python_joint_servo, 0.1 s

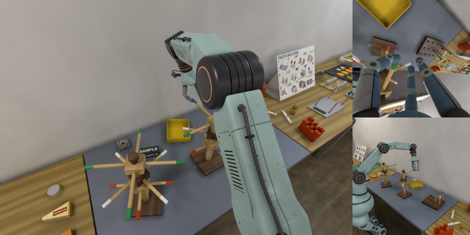R joints 13 35 61 -22 80 85, 560 -225 290, -13 -38 -92, -3 -92 38, 31, tips 0 -35 147, 14 13 156, -15 8 156. Torso joints 273. Base. Head -29 42. Camera 50 170 730, 65 -35 -67, -48 -88 0
arm.servo_j([0.222, 0.615, 1.058, -0.383, 1.389, 1.485])
arm.gripper.move(0.031)
arm.move_thumb(0.000, -0.035, 0.147)
arm.move_index(0.014, 0.013, 0.156)
arm.move_middle(-0.015, 0.008, 0.156)
torso.move(0.273)
base.move(0.000, 0.000, 0.000)
head.move(-0.499, 0.738)

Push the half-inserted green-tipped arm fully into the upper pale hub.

arm.servo_j([0.224, 0.593, 1.100, -0.386, 1.379, 1.474])
arm.gripper.move(0.030)
arm.move_thumb(0.000, -0.034, 0.147)
head.move(-0.496, 0.738)
